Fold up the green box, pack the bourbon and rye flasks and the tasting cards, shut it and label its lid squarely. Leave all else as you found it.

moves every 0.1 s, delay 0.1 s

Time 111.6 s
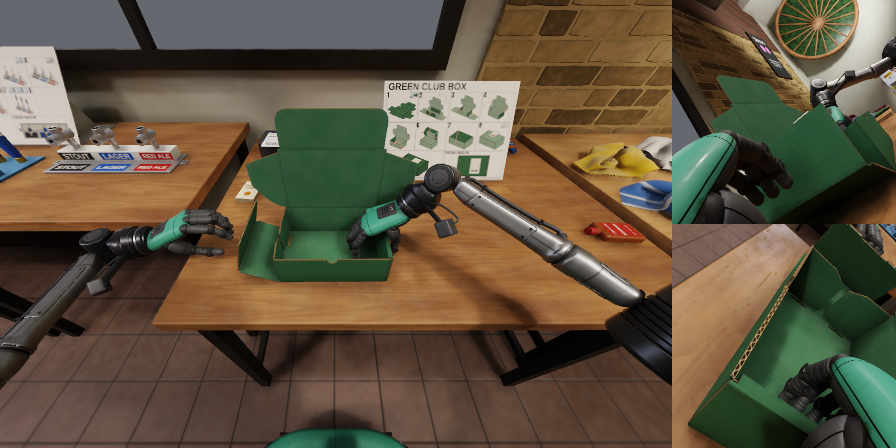C545 R523605335500600500400500501063t515507624i521585626m504585625r487580622l473582609e599567275 L436597334580557519444582487045t515483624i521424625m504423625r487423622l472421609e394582244 E500532

hold
L512501502500501499500
L524500503e505504501
L530500504500500498500e506505500
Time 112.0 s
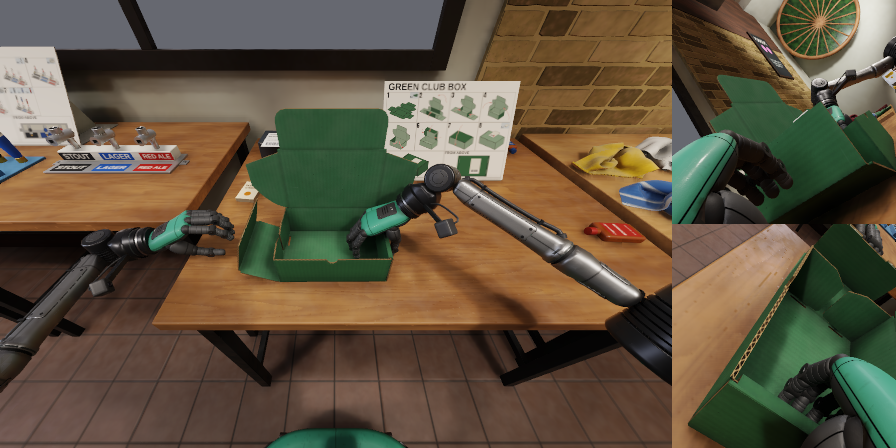C545 R523605335500600500400500501063t515507624i521585626m504585625r487580622l473582609e599567275 L439597334580556519445583487045t515483624i521424625m504423625r487423622l472421609e395583245 E500532

L529499503501500498500
L528495502501500498500
L527489501500500498500
L525485501499500500500
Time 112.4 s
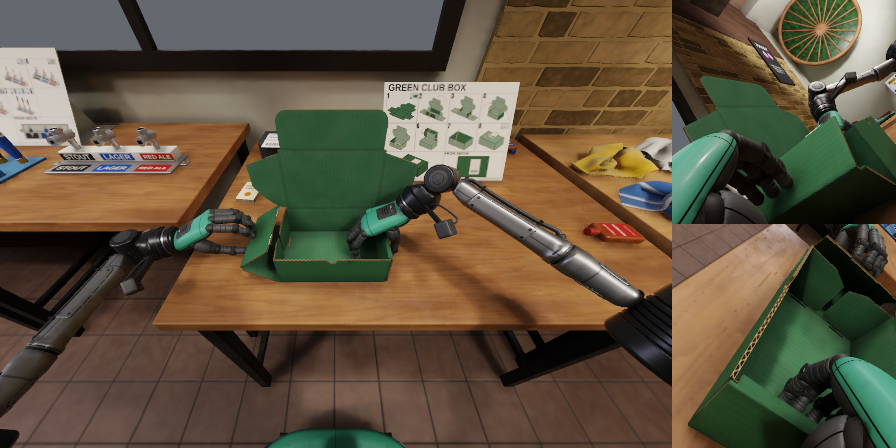C545 R523605335500600500400500501063t515507624i521585626m504585625r487580622l473582609e599567275 L451595335582554519447584488045t515483624i521424625m504423625r487423622l472421609e398586245 E500532

L524484501499500503500
L524485502499501508500i501500501
L524488502498503512500t500499500e490486512
L523492501497504515500t500498500i500501500
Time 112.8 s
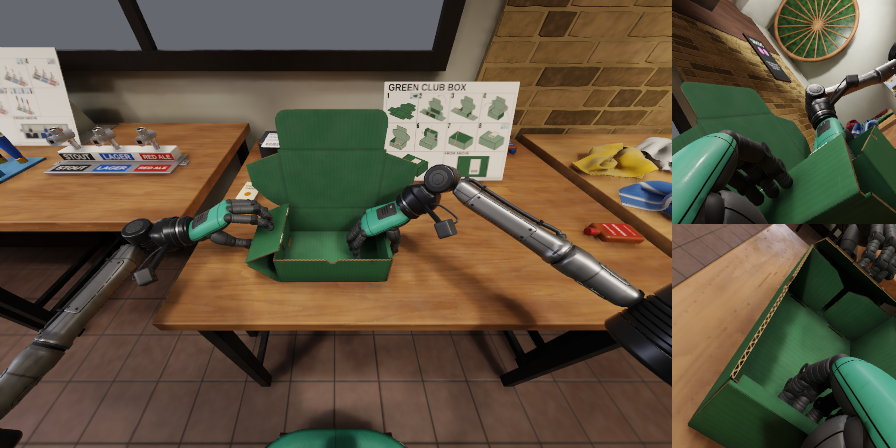C545 R523605335500600500400500501063t515507624i521585626m504585625r487580622l473582609e599567275 L462589336578561517441579487046t515484624i521423626m504423625r487423622l472421609e396583247 E500532

L520495500496505516500
L517497500496505516500t501497500
L515500500496505517500
L512503500496505516500
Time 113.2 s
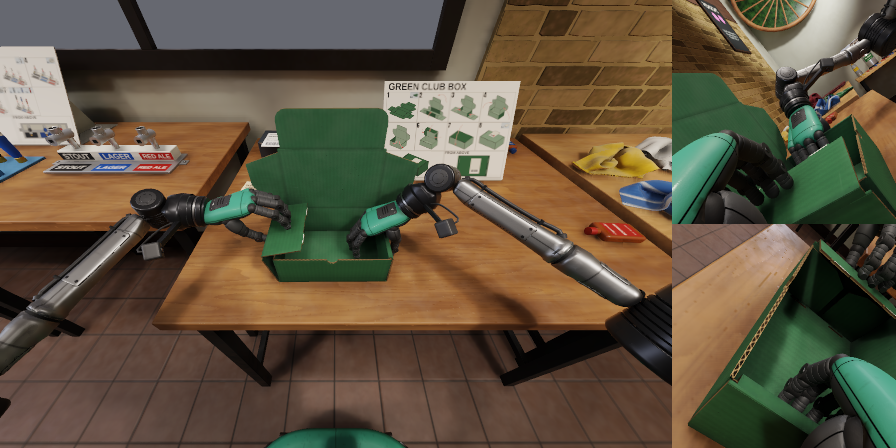C545 R523605335500600500400500501063t515507624i521585626m504585625r487580622l473582609e599567275 L468587335564576509425565488046t514484624i521424625m504423625r487423622l472421609e394577253 E500532

L509504500496505516500t502497500
L507506500495505516500m500501500
L507507500495506516500
L507510500496506516500
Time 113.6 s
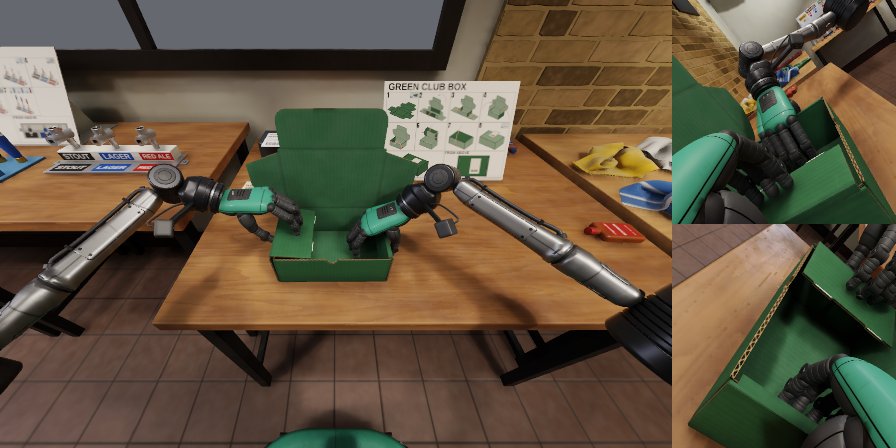C545 R523605335500600500400500501063t515507624i521585626m504585625r487580622l473582609e599567275 L472589334541591498409541491044t515482624i521424625m504423625r487423622l472421609e396571264 E500532

L506510500496505515500t501498500
L503507500498503510500
hold
Lm501501501
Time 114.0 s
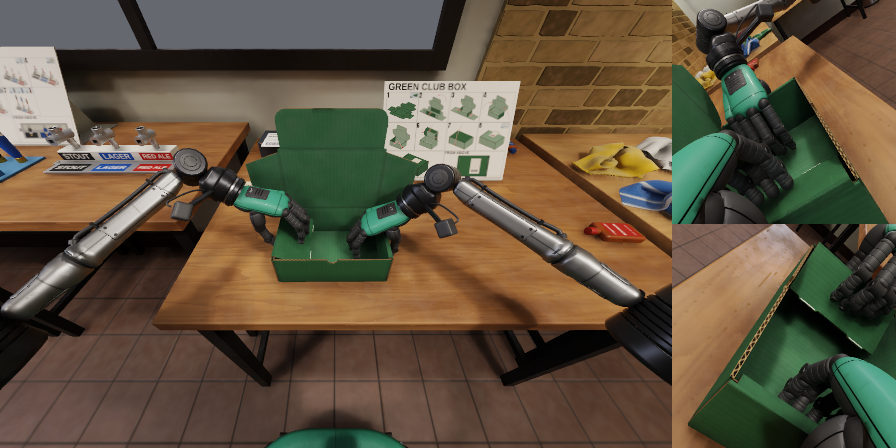C545 R523605335500600500400500501063t515507624i521585626m504585625r487580622l473582609e599567275 L473593333524597492403524496044t516482624i521424625m504423625r487423622l472421609e399569269 E500532

hold
Lt500499500i500503500r500503500l500502500
L500504501499500500500t499500500i500505500m500500499r500505500l500504500
L498507500498500501500i500505500r500505500l500504500
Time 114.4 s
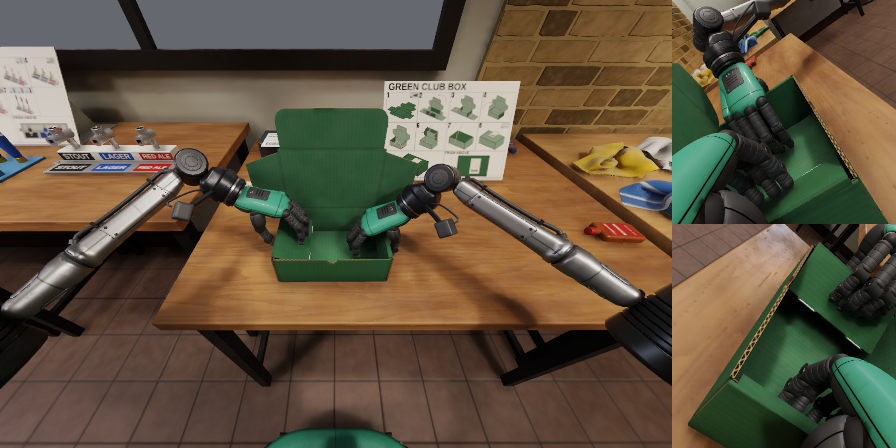C545 R523605335500600500400500501063t515507624i521585626m504585625r487580622l473582609e599567275 L473593333524597492403524496043t515482624i521426625m505424626r487425622l472422609e399569269 E500532

L497509500498501502500t500498500i500501500m499501500r500505500l500506500
L497509501499501502500t501491499i500501500m500503500
L498509501499500502500t501492499i500502500r500501500
L497509500499500502500t500493499i500504499m500503499r500501500l501502500
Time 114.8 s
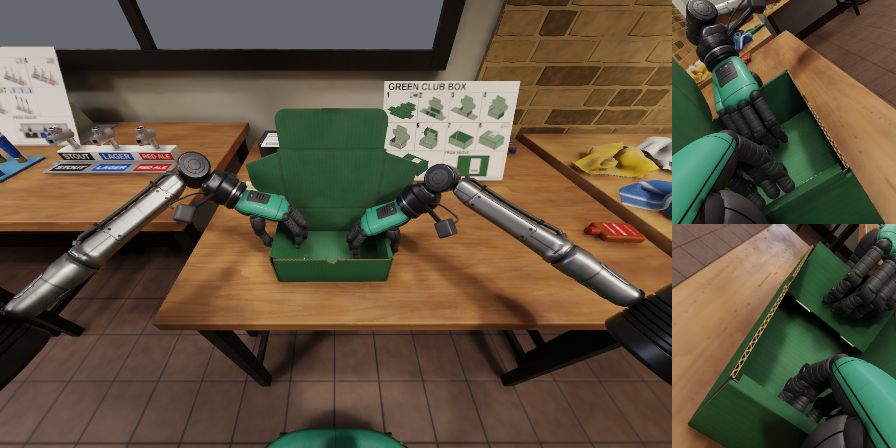C545 R523605335500600500400500501063t515507624i521585626m504585625r487580622l473582609e599567275 L472596333522597490402522496036t515478624i521428625m504426625r487429622l472429609e399569269 E500532

L497508500498500502500t500494499i500504499m500504499r500501500l501502500
L497508500498500502500t500494499i500504499r500502499l500502500
L498507501t500495499i500505499m500503500r500503499l500502500
L498506501499500502500t500494499i500506499m500503500l500502500
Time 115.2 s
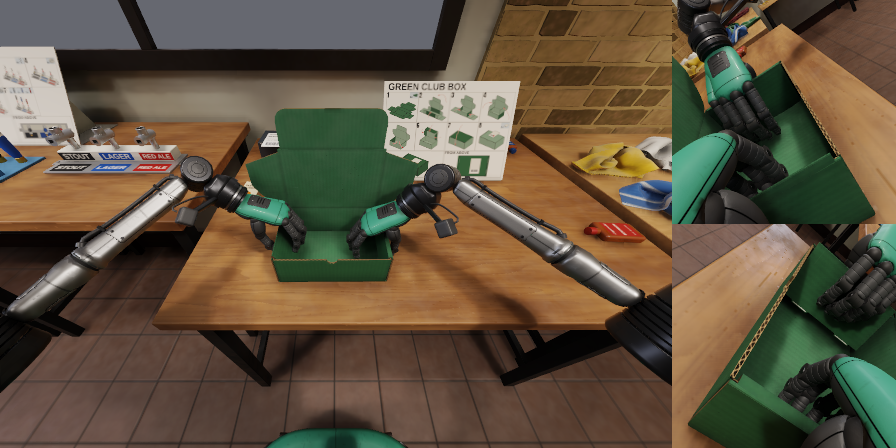C545 R523605335500600500400500501064t515507624i521585626m504585625r487580622l473582609e599567275 L471598333519597489402519496027t515472623i521431625m504429624r487430621l472431609e399569269 E500532

L497506501t500494499i500506499m500503500
L497507501499500502500t501493499i500507499m500504500l500502500
L497508501t501492498i500508499m500504499r500503500
L497508501499500502500t501492498i500509499m500505499
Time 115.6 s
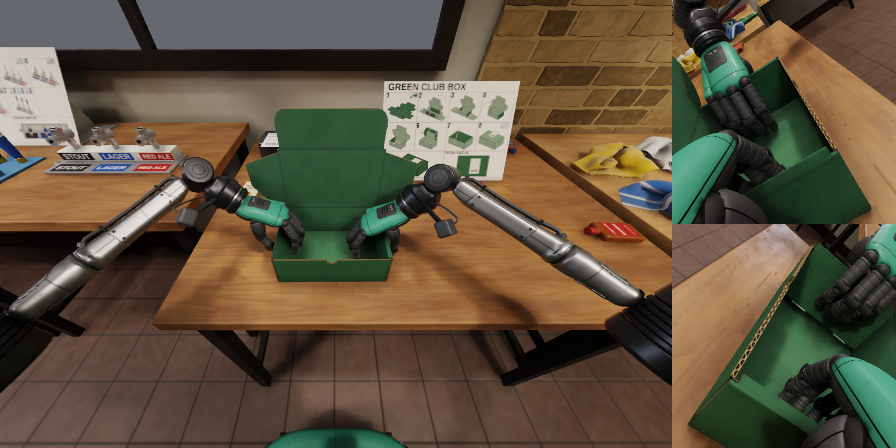C545 R523605335500600500400500501064t515507624i521585626m504585625r487580622l473582609e599567275 L470599333518598488402517496021t516469623i521433625m504432625r487431621l472433609e399569269 E500532

L497508501499500502500t500491498i499509498m500505499r500503500l500502499
L497508501499500502500t500491498i499509498m500505499r500504499l500503499
L497509501499500502500t500491497i499510497m500505499
L498509501499500502500t501490497i500510497m500505499r501504499e499497501
